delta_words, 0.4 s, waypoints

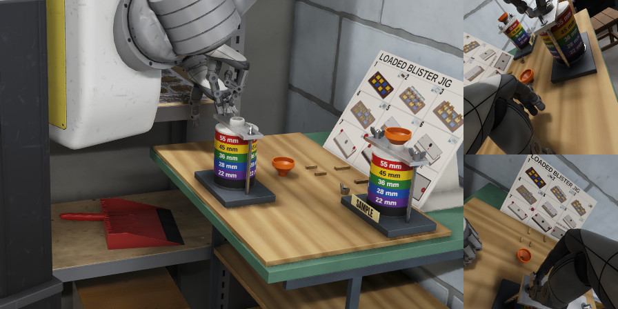R 17 482 1661, 0 100 0, 98 0 19, 3, tips 16 36 134, 17 61 135, 7 48 68, -12 47 60. L -24 601 1823, 0 100 0, -81 0 59, 64, tips 12 -11 134, 25 -91 136, 7 -91 135, -11 -92 131. Base. Camera 685, 2 34 94, 100 -6 0

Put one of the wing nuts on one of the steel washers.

R down 8 near 1 tipaway 0 close 3t501517495i503485494m500499500r500499500 L right 0 open 1t500500500i500500500m500500500r500499500 B500500500
